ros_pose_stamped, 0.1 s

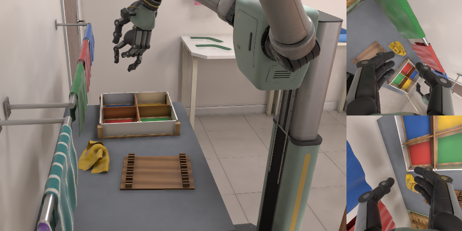R 540 -312 310, 43 -2 -90, -89 15 -42, 44, tips 0 -32 145, 23 30 146, 0 30 147, -23 30 147. L 547 88 493, 47 -19 -86, 58 -67 47, 46, tips 0 35 145, 23 -29 147, 0 -29 147, -23 -29 147. Base. Camera 572 1188 800, -15 -89 -44, -99 15 3
right_pose: {position: {x: 0.5401, y: -0.3117, z: 0.3098}, orientation: {x: -0.635, y: 0.741, z: -0.151, w: 0.158}}
right_gripper: {position: 0.0439}
right_thumb: {thumb_x: 0.0000, thumb_y: -0.0315, thumb_z: 0.1448}
right_index: {index_x: 0.0230, index_y: 0.0301, index_z: 0.1464}
right_middle: {middle_x: 0.0000, middle_y: 0.0300, middle_z: 0.1467}
right_ring: {ring_x: -0.0230, ring_y: 0.0302, ring_z: 0.1466}
left_pose: {position: {x: 0.5472, y: 0.0881, z: 0.4935}, orientation: {x: 0.894, y: 0.361, z: 0.189, w: 0.185}}
left_gripper: {position: 0.0463}
left_thumb: {thumb_x: 0.0000, thumb_y: 0.0348, thumb_z: 0.1450}
left_index: {index_x: 0.0230, index_y: -0.0292, index_z: 0.1466}
left_middle: {middle_x: 0.0000, middle_y: -0.0292, middle_z: 0.1466}
left_ring: {ring_x: -0.0230, ring_y: -0.0292, ring_z: 0.1466}
base: {forward: 0.0000, left: 0.0000, turn_left: 0.000}

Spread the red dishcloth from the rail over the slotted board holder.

right_pose: {position: {x: 0.5558, y: -0.2940, z: 0.3313}, orientation: {x: -0.637, y: 0.727, z: -0.179, w: 0.184}}
right_gripper: {position: 0.0441}
right_thumb: {thumb_x: 0.0000, thumb_y: -0.0317, thumb_z: 0.1448}
right_index: {index_x: 0.0230, index_y: 0.0302, index_z: 0.1463}
right_middle: {middle_x: 0.0000, middle_y: 0.0302, middle_z: 0.1466}
right_ring: {ring_x: -0.0230, ring_y: 0.0303, ring_z: 0.1465}
left_pose: {position: {x: 0.5612, y: 0.0726, z: 0.4850}, orientation: {x: 0.863, y: 0.408, z: 0.213, w: 0.210}}
left_gripper: {position: 0.0449}
left_thumb: {thumb_x: 0.0000, thumb_y: 0.0321, thumb_z: 0.1451}
left_index: {index_x: 0.0230, index_y: -0.0300, index_z: 0.1470}
left_middle: {middle_x: 0.0000, middle_y: -0.0300, middle_z: 0.1470}
left_ring: {ring_x: -0.0230, ring_y: -0.0300, ring_z: 0.1470}
base: {forward: -0.0002, left: -0.0001, turn_left: 0.000}
